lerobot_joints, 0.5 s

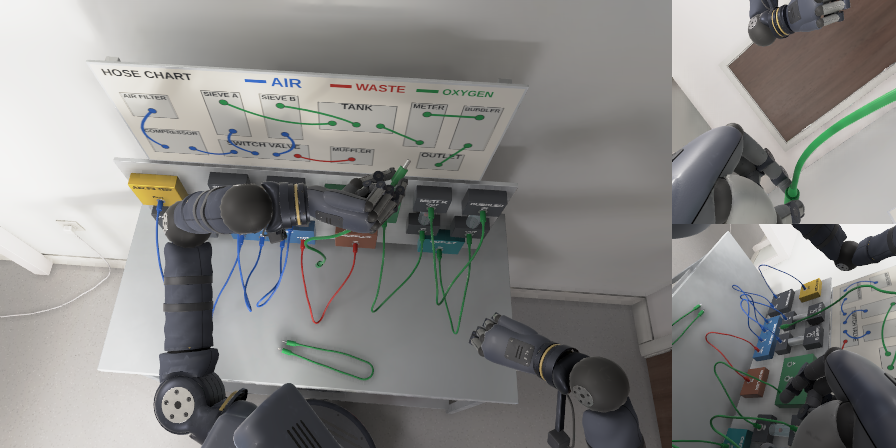R joints 131 69 -88 109 135 -80 -56, 406 -226 545, 42 7 -91, -17 98 0, 26, tips 15 19 125, 15 75 126, 6 43 74, -10 40 66, -21 39 60. L joints 107 31 -39 101 83 -61 -63, 481 31 800, 94 -35 0, 35 94 0, 1, tips 17 -35 124, 16 -57 125, 6 -45 62, -11 -43 56, -22 -42 51. Torso joints 815. Base. Camera 116 -62 1442, 37 20 -91, 46 -89 -1
{"right_j1.pos": 131.3, "right_j2.pos": 68.6, "right_j3.pos": -88.5, "right_j4.pos": 108.8, "right_j5.pos": 135.3, "right_j6.pos": -80.3, "right_j7.pos": -56.3, "right_grip.pos": 27, "right_thumb_x.pos": 14.9, "right_thumb_y.pos": 18.6, "right_thumb_z.pos": 124.6, "right_index_x.pos": 14.8, "right_index_y.pos": 75.1, "right_index_z.pos": 125.6, "right_middle_x.pos": 6.2, "right_middle_y.pos": 43.2, "right_middle_z.pos": 74.3, "right_ring_x.pos": -10.0, "right_ring_y.pos": 40.3, "right_ring_z.pos": 65.9, "right_little_x.pos": -21.1, "right_little_y.pos": 38.7, "right_little_z.pos": 59.5, "left_j1.pos": 107.5, "left_j2.pos": 30.7, "left_j3.pos": -39.1, "left_j4.pos": 100.6, "left_j5.pos": 83.1, "left_j6.pos": -61.0, "left_j7.pos": -62.7, "left_grip.pos": 1, "left_thumb_x.pos": 17.3, "left_thumb_y.pos": -34.9, "left_thumb_z.pos": 123.8, "left_index_x.pos": 16.3, "left_index_y.pos": -57.1, "left_index_z.pos": 125.2, "left_middle_x.pos": 6.5, "left_middle_y.pos": -44.7, "left_middle_z.pos": 62.4, "left_ring_x.pos": -10.5, "left_ring_y.pos": -43.0, "left_ring_z.pos": 55.5, "left_little_x.pos": -22.3, "left_little_y.pos": -42.4, "left_little_z.pos": 50.8, "t1.pos": 815.1, "forward.pos": 0.0, "left.pos": 0.0, "turn_left.pos": 0.0}

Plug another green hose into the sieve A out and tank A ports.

{"right_j1.pos": 131.3, "right_j2.pos": 68.6, "right_j3.pos": -88.5, "right_j4.pos": 108.7, "right_j5.pos": 135.3, "right_j6.pos": -80.3, "right_j7.pos": -56.2, "right_grip.pos": 27, "right_thumb_x.pos": 15.0, "right_thumb_y.pos": 18.7, "right_thumb_z.pos": 124.6, "right_index_x.pos": 14.7, "right_index_y.pos": 74.9, "right_index_z.pos": 125.6, "right_middle_x.pos": 6.6, "right_middle_y.pos": 43.6, "right_middle_z.pos": 73.9, "right_ring_x.pos": -10.1, "right_ring_y.pos": 40.1, "right_ring_z.pos": 65.3, "right_little_x.pos": -20.7, "right_little_y.pos": 38.6, "right_little_z.pos": 59.6, "left_j1.pos": 107.5, "left_j2.pos": 30.7, "left_j3.pos": -39.1, "left_j4.pos": 100.6, "left_j5.pos": 83.1, "left_j6.pos": -61.0, "left_j7.pos": -62.7, "left_grip.pos": 0, "left_thumb_x.pos": 21.2, "left_thumb_y.pos": -62.3, "left_thumb_z.pos": 111.5, "left_index_x.pos": 21.9, "left_index_y.pos": -27.3, "left_index_z.pos": 109.3, "left_middle_x.pos": 6.5, "left_middle_y.pos": -44.7, "left_middle_z.pos": 62.3, "left_ring_x.pos": -10.8, "left_ring_y.pos": -43.3, "left_ring_z.pos": 55.2, "left_little_x.pos": -21.9, "left_little_y.pos": -42.4, "left_little_z.pos": 50.8, "t1.pos": 815.2, "forward.pos": 0.0, "left.pos": 0.0, "turn_left.pos": 0.0}
